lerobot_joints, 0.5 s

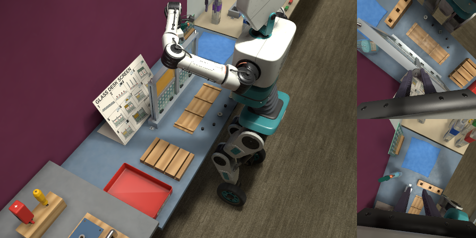R joints 119 53 -93 95 -70 108 -60, 440 -291 1118, 0 0 -100, -97 -25 0, 39. L joints 111 24 -94 89 109 -95 -66, 465 86 1056, 0 0 -100, -76 65 0, 29. Torso joints 354. Base. Camera -197 1227 2108, 31 -56 -77, -87 -48 -1
{"right_j1.pos": 119.3, "right_j2.pos": 53.2, "right_j3.pos": -93.2, "right_j4.pos": 95.3, "right_j5.pos": -69.8, "right_j6.pos": 108.2, "right_j7.pos": -59.7, "right_grip.pos": 30, "left_j1.pos": 111.2, "left_j2.pos": 23.8, "left_j3.pos": -94.1, "left_j4.pos": 88.8, "left_j5.pos": 109.4, "left_j6.pos": -95.0, "left_j7.pos": -65.7, "left_grip.pos": 23, "t1.pos": 353.6, "forward.pos": 0.0, "left.pos": 0.0, "turn_left.pos": 0.0}

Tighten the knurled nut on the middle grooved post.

{"right_j1.pos": 119.3, "right_j2.pos": 53.2, "right_j3.pos": -93.2, "right_j4.pos": 95.3, "right_j5.pos": -69.8, "right_j6.pos": 108.2, "right_j7.pos": -59.7, "right_grip.pos": 30, "left_j1.pos": 106.7, "left_j2.pos": 23.9, "left_j3.pos": -88.0, "left_j4.pos": 88.9, "left_j5.pos": 105.3, "left_j6.pos": -99.0, "left_j7.pos": -124.1, "left_grip.pos": 0, "t1.pos": 353.9, "forward.pos": -0.2, "left.pos": 0.0, "turn_left.pos": 0.0}
